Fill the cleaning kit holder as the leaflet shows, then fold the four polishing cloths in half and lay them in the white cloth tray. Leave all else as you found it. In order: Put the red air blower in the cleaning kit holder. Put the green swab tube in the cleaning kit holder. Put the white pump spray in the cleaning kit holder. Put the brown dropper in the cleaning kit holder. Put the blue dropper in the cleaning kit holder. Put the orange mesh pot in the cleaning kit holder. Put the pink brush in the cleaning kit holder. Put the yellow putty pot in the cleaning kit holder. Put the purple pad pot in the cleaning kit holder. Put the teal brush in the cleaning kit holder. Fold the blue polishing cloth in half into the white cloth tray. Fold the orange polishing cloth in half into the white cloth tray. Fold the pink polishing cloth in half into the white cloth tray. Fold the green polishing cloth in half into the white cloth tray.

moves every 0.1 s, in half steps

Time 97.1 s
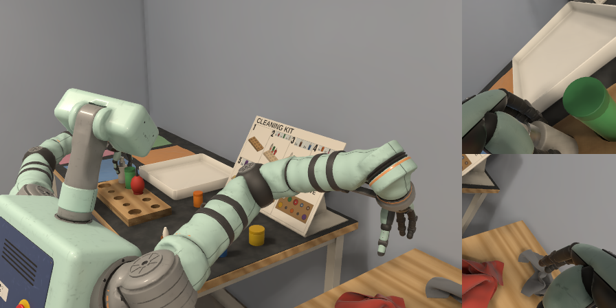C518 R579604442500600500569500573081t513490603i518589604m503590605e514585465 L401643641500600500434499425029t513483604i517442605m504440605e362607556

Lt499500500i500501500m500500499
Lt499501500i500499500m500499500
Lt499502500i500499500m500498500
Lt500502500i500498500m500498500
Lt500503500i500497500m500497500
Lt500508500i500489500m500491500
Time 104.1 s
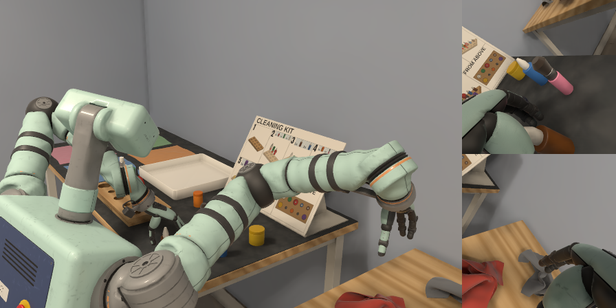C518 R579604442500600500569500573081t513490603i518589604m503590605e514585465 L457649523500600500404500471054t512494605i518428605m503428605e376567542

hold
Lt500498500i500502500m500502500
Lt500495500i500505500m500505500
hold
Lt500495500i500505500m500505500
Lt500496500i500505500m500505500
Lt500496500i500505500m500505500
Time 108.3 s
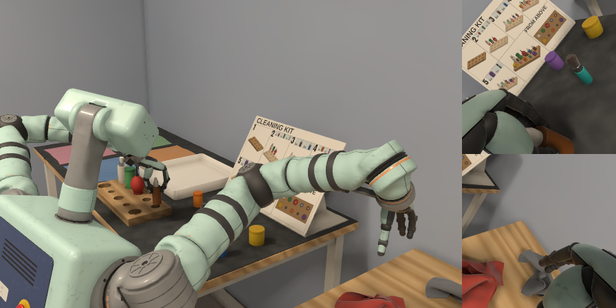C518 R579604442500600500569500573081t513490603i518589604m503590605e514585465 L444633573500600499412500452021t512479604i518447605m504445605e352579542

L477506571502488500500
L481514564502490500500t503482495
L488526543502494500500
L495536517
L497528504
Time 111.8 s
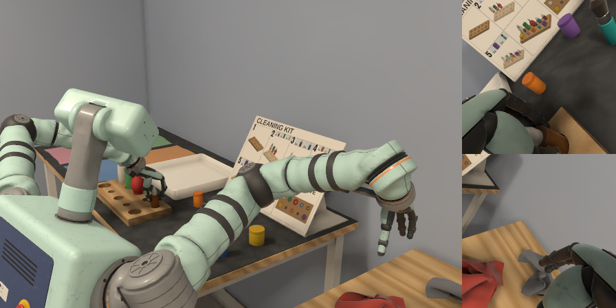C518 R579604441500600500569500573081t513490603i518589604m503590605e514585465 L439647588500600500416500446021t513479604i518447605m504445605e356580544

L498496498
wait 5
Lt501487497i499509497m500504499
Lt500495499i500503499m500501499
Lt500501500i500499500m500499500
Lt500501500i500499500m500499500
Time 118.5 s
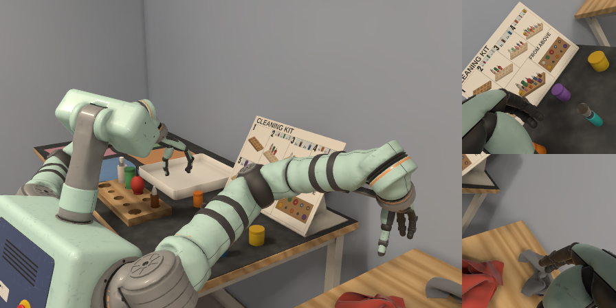C518 R579604442500600500569500573081t513490603i518589604m503590605e514586465 L461615564500600500410500456052t513493605i517429606m503429605e377609560

hold
L503498492
L509500485
L516502476500502500500
L526504468500506500500
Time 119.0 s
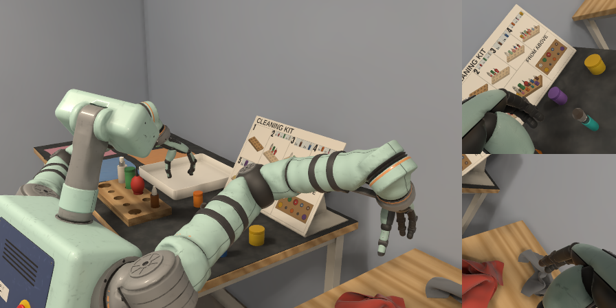C518 R579604442500600500569500573081t513490603i518589604m503590605e514586465 L464616561500600500410500457052t513493605i517429606m503429605e379609560

L536508456500506500500
L542510444500506500500
L547512439500508498500e559516500
L549512440498510498500e565520497
L549514438498510500500
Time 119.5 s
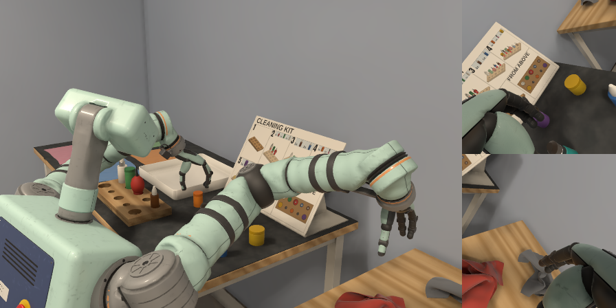C518 R579604442500600500569500573081t513490603i518589604m503590605e514586465 L477620545500600500407500464052t513493605i517429606m503429605e393611561

L549514440500510500500
L549512440500510498500
L548512437500508498500
L547516439500508500500e564518483
L545522443498510500500
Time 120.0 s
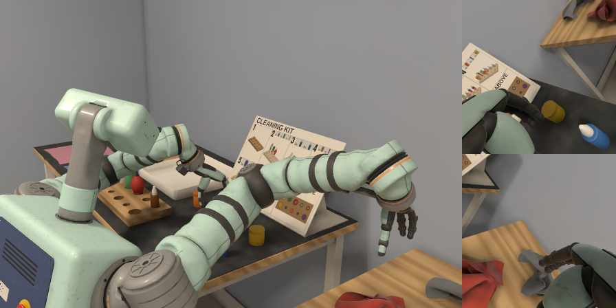C518 R579604441500600500569500573081t513490603i518589604m503590605e514586465 L491625529499600500404499472052t513493605i517429606m503429605e410613557

L534538455498508498500
L522558469
L511568484
L501568496
L496558499e491556492
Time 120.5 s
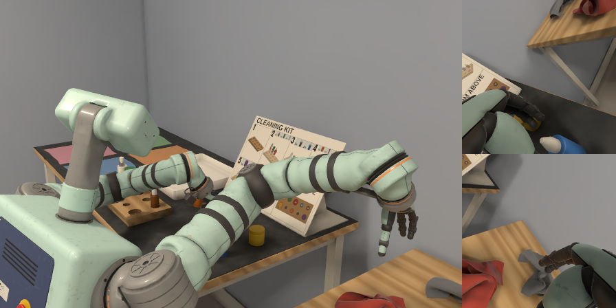C518 R579604441500600500569500573081t513490603i518589604m503590605e514586465 L496641523500600500403500474052t513493605i517429606m503429605e414624554

L496544497e493546491
L498530498
L498516500
L498506500
hold
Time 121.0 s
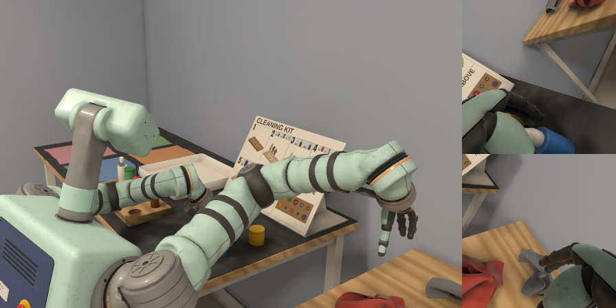C518 R579604441500600500569500573081t513490603i518589604m503590605e514586465 L496649523500600500403500474052t513493605i517429606m503429605e413631553

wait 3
L498496500
hold
L498496500
hold
hold
Lt500495500i500503500m500505500
hold
Lt500495500i500503500m500505500
Lt500495500i500504500m500505500
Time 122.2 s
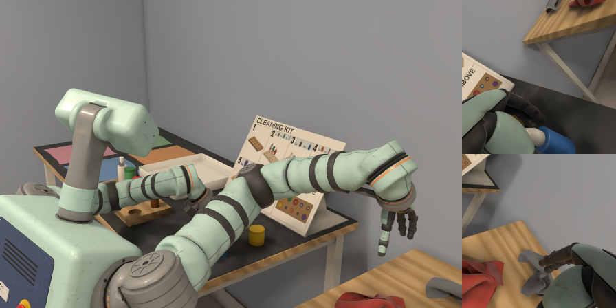C518 R579604441500600500569500573081t513490603i518589604m503590605e514586465 L496649524500600500403500474044t513489605i517431606m503433605e413631553

Li500505500m500505500
Lt500496500i500505500m500505500
Lt500496500i500506500m500505500
Lt499496500i500507500m500505500
Lt499496500i500507500m500505500
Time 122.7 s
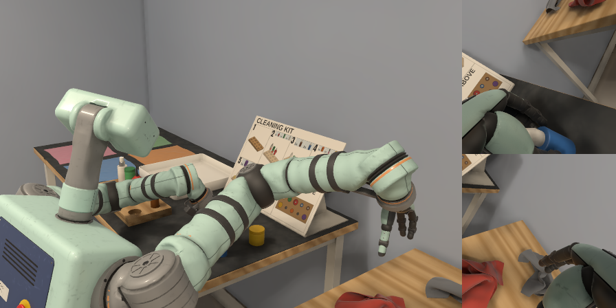C518 R579604441500600500569500573081t513490603i518589604m503590605e514586465 L496649524500600500403500474030t513483605i517439606m504441605e413631553

Lt500496500i500507500m500505500
Lt500495500i500507500m500505500
Lt500499500i500507500m500505500
Lt500495499i500504499m500501500
Lt501488497i500506497m500502498
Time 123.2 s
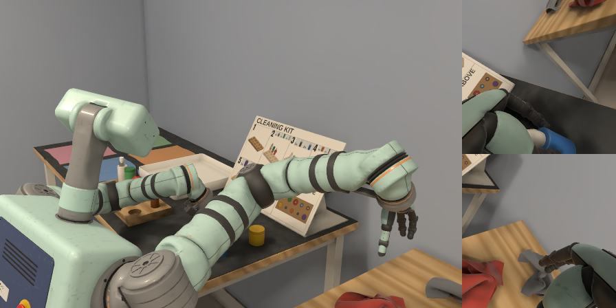C518 R579604441500600500569500573081t513490603i518589604m503590605e514586465 L496649524500600500403500474023t512482605i518447606m503446606e413631553

Lt502481495i500509496m500503498
Li500510496m500505498
Lt501482495i499512496m500506498
Lt501483495
hold
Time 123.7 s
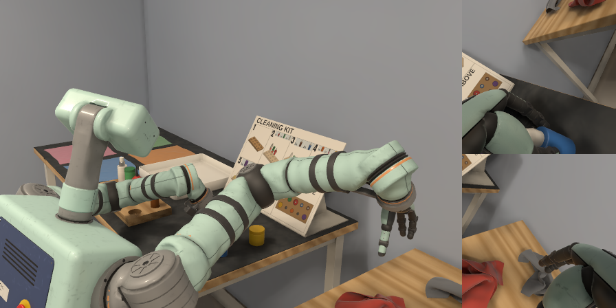C518 R579604441500600500569500573081t513490603i518589604m503590605e514586465 L496649524500600500403500474021t512479604i518446605m503445605e413631553

hold
L498490500
L498480500
L498466498
L498452498
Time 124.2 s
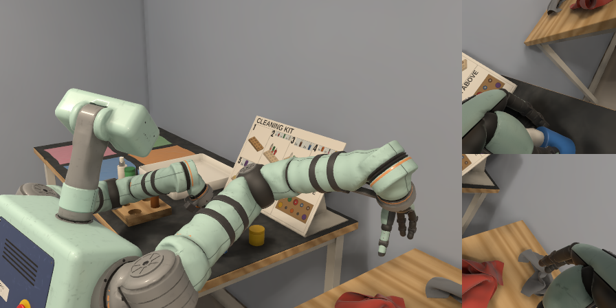C518 R579604441500600500569500573081t513490603i518589604m503590605e514586465 L496645524500600500403500474021t513479604i518446605m503445605e414628554

L498438498
L496426499
L486424510
L474432520e486462510
L459452536500498500500e465480514
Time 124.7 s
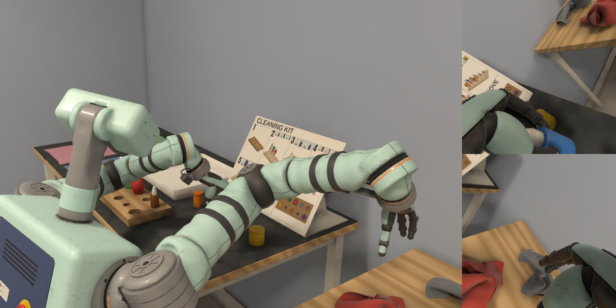C518 R579604441500600500569500573081t513490603i518589604m503590605e514586465 L493627526500600500403500474021t513479604i518446605m503445605e413615556

L445476549500494500500e444494517
L440488554500494500500e432504517
L439492556500496500500e431506512
L438494554502496502500e432506508
L440494554502494502500
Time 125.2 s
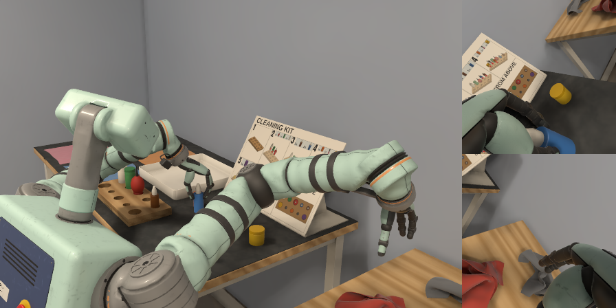C518 R579604442500600500569500573081t513490603i518589604m503590605e514586465 L477624541501600500405500470021t513479604i518446605m503445605e394615560

L440494554500494502500
L440496552500496500500
L440496552502496500500e440508494
L440494554502494502500
L440494554500494502500
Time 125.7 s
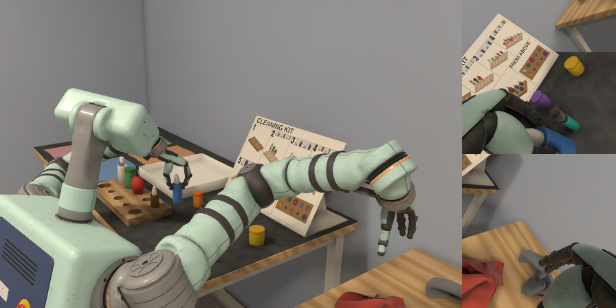C518 R579604442500600500569500573081t513490603i518589604m503590605e514585465 L460623557500600500406500465021t513479604i518446605m503445605e375615559

L440494552500494500500
L442494555e452504485
L443494557502496502500e460506487
L445496557502494502500e468506488
L449496560500494502500e477508492
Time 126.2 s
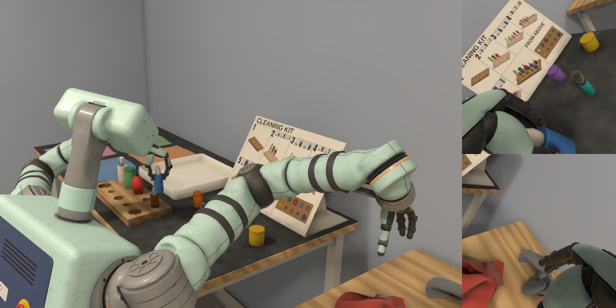C518 R579604442500600500569500573081t513490603i518589604m503590605e514586465 L445622573500600500408500461021t513479604i518446605m503445605e360615555

L454494565500494502500
L460496568
L464496569502496500500
L466500569502494500500
L470510566
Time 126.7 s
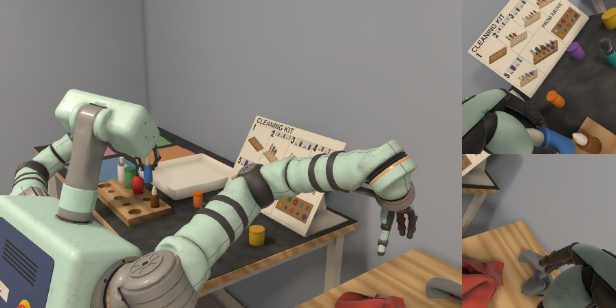C518 R579603442500600500569500573081t513490603i518589604m503590605e514586465 L433622592500600500410500457021t513479604i517446605m503445605e357616554

L476524559502496502500e521526506
L484546536
L494564511502498500500
L500560500
L501546496
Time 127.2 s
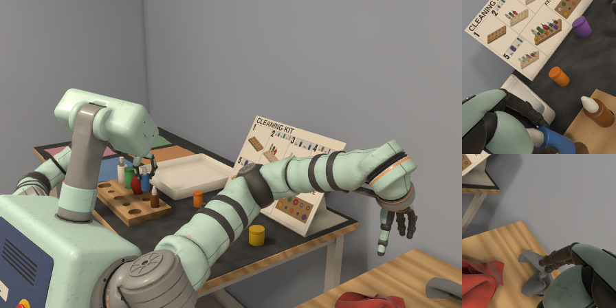C518 R579604442500600500569500573081t513490603i518589604m503590605e514586465 L429634601500600500410500455021t513479604i517446605m503445605e357626553

L501528496
L501516496
hold
hold
L500496498
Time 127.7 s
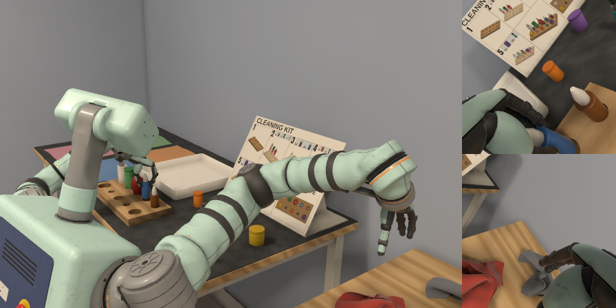C518 R579604442500600500569500573081t513490603i518589604m503590605e514586465 L430641601500600500411500455021t513479604i517446605m503445605e357629552

hold
hold
hold
L499496496
L501496494
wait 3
L498496498m501507498
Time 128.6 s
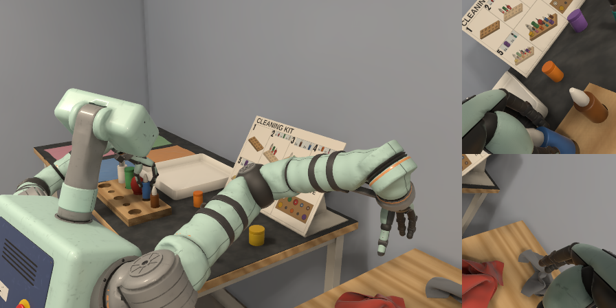C518 R579604442500600500569500573081t513490603i518589604m503590605e514586465 L430641601500600500411500455021t513479604i517446605m503445605e357629552

L496498497
L497500495
L499500496
L500500498
L500502498
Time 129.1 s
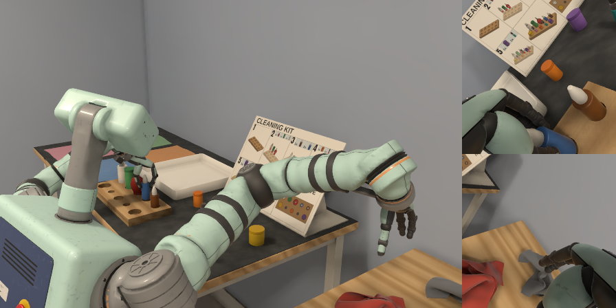C518 R579604442500600500569500573081t513490603i518589604m503590605e514586465 L430642601500600500411500455021t513479604i518446605m504445605e356629551

hold
L499500496
L499502496
L501504496
L501504496
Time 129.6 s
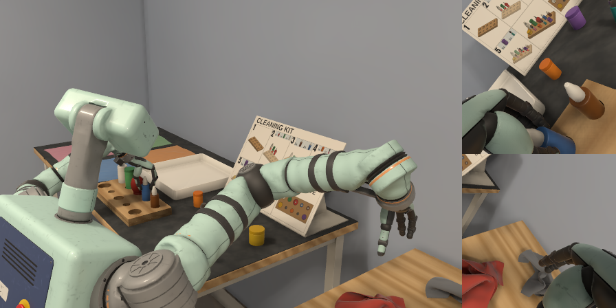C518 R579604442500600500569500573081t513490603i518589604m503590605e514586465 L430643601500600500411500455021t513479604i518446605m504445605e356630551

L500506498
L498506498e510514500
L499504496
L501502496
L500502498
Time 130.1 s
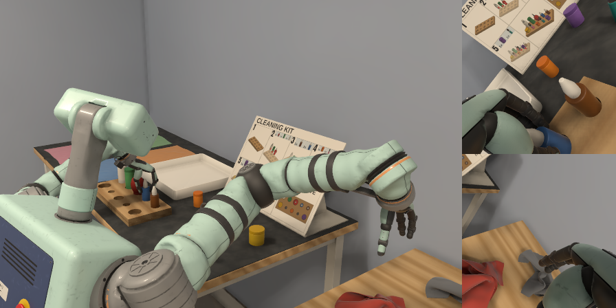C518 R579604442500600500569500573081t513490603i518589604m503590605e514586465 L430646601500600500411500455021t513479604i518446605m504445605e356633550

L500502498
hold
L498502498
L498504498
L500496498
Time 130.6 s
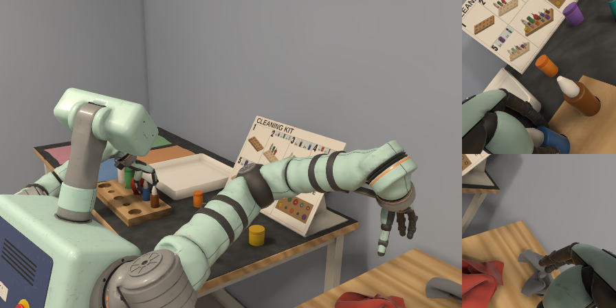C518 R579604441500600500569500573081t513490603i518589604m503590605e514586465 L430647601500600501411500455021t513479604i517447605m504445605e356633550

hold
Li499511497m500507497
hold
hold
hold
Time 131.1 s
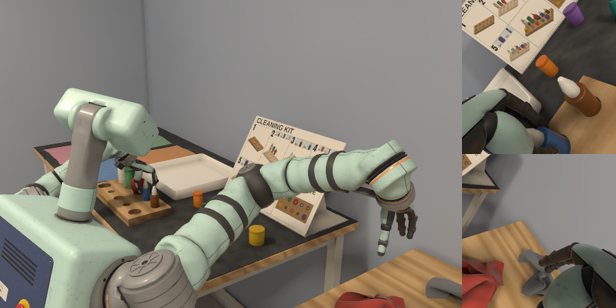C518 R579604442500600500569500573081t513490603i518589604m503590605e514586465 L430646601500600500411500455021t513479604i517446606m503446605e357633550

L498498498t501485496i500509497m501506497
Lt500494499i500504499m500502499
Lt500501500i500499500m500499500
Lt500501500
Lt500502500i500498500m500498500
Lt500502500i500498500m500498500
Lt500504500i500495500m500495500
Lt500509500i500489500m500490500
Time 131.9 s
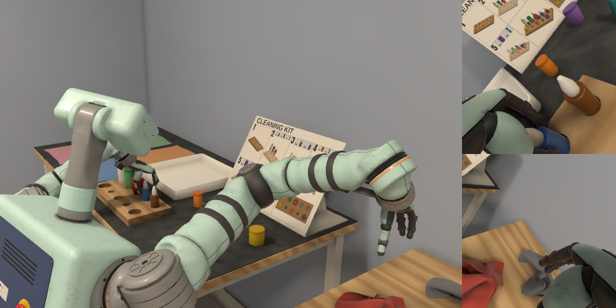C518 R579604442500600500569500573081t513490603i518589604m503590605e514586465 L430647601500600500411500455028t512483605i517443606m503442605e356633550

Lt500513500i500485500m500485500
Lt500509500
hold
hold
hold
hold
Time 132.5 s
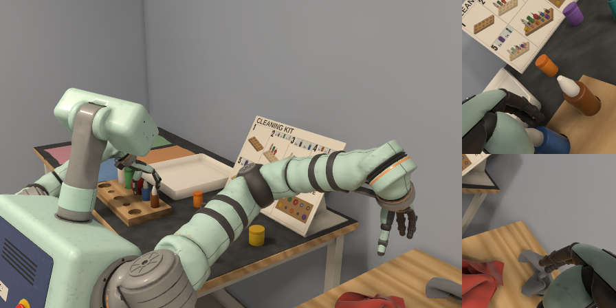C518 R579604442500600500569500573081t513490603i518589604m503590605e514586465 L430647601500600500411500455054t512494605i517428606m503427605e356633550

hold
Le514514500
Le526530501
Le528530501
hold
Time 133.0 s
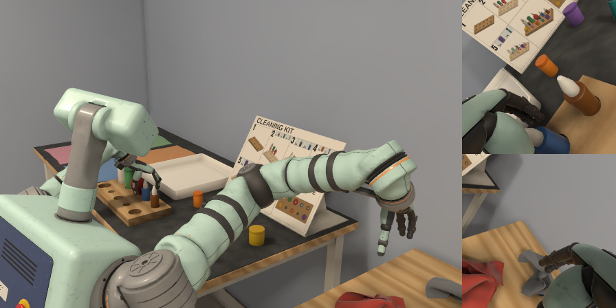C518 R579604442500600500569500573081t513490603i518589604m503590605e514586465 L430647601500600500411500455054t512494605i517428606m503427605e360637550

hold
L499496496
hold
hold
L500490498
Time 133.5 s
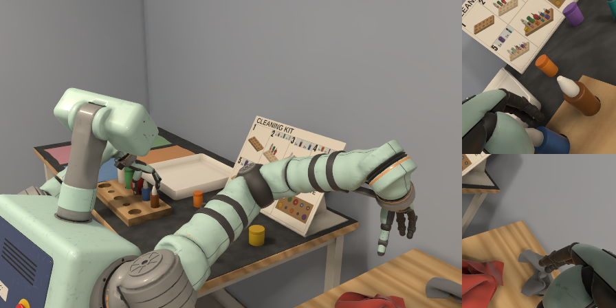C518 R579604442500600500569500573081t513490603i518589604m503590605e514586465 L430646601500600500411500455054t512494605i517428606m503427605e360638550

L500480498
L498464498
L499448496
L501434496e513462517
L505424497e521456520
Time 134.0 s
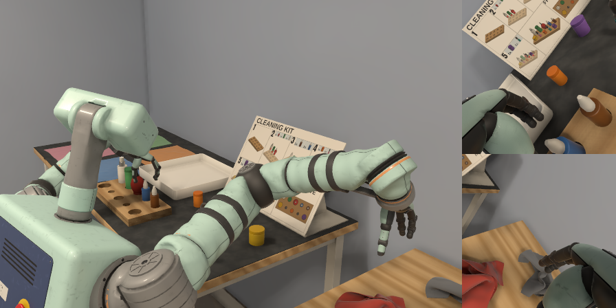C518 R579603442500600500569500573081t513490603i518589604m503590605e514586465 L430634601500600500410500455054t512494605i517428606m503427605e360630553

L527434499500492500500
L551456501500484500500
L571480502500480500500
L583500500500476498500
L589508501502474498500
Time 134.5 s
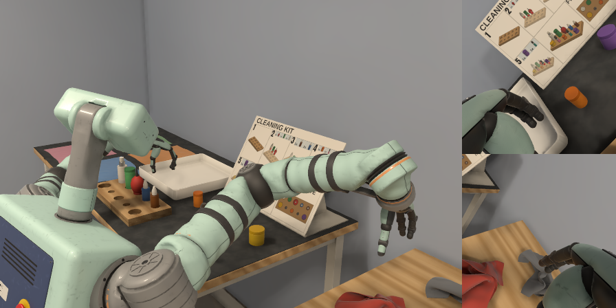C518 R579604442500600500569500573081t513490603i518589604m503590605e514586465 L447627602499600499420499440054t512494605i517428606m503427605e372622558

L589510501502474498500e583510511
L587510499500474498500e586510505
L587512499500476498500
L579524500502478498500
L565540499502482498500
